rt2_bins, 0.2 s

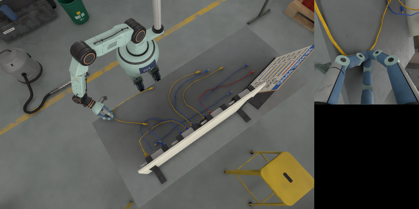R 283 -422 863, 71 40 -58, 67 -63 40, 0, tips 0 -4 146, 7 5 147, -5 5 147. Base. Camera 844 -285 2083, -35 13 -93, 54 84 -8

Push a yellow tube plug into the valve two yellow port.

0 127 107 128 128 128 132 255 128 128 128 128 128 128 128 128 128 128 128 128
